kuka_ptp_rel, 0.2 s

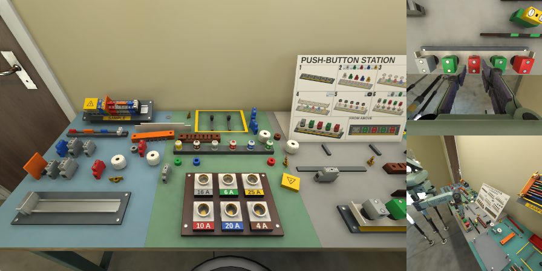R joints 91 104 -78 87 -75 102 -23, 607 -384 101, 0 1 -100, 38 -93 -1, 34. Torso joints 569. Base. Camera 233 31 483, 67 27 -69, 38 -93 0

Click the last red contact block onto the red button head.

PTP_REL {A1 1.44, A2 2.67, A3 2.66, A4 -2.05, A5 2.23, A6 3.15, A7 -2.04}
GRIP(70.0)
